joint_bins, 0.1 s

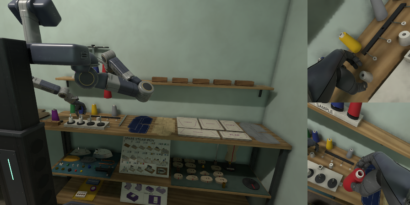R joints 60 76 -52 128 74 -98 61, 399 -172 327, 0 25 -97, 100 0 0, 31, tips 15 22 124, 25 67 125, 6 69 125, -11 43 56, -22 42 51. L joints 42 81 -118 92 41 -37 62, 538 141 50, 2 -1 -100, -95 31 -2, 44, tips 15 -17 125, 24 -76 126, 6 -76 126, -10 -40 66, -21 -39 59. Torso joints 607. Base. Camera -632 -634 522, 96 12 -27, 14 -99 3

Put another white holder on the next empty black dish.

128 128 128 128 128 128 128 42 128 128 128 128 128 128 128 128 128 128 128 128 128 128 128 128 124 128 126 124 128 129 88 128 128 128 129 129 128 128 129 128 128 128 128 128 128 128 128 128 128 128
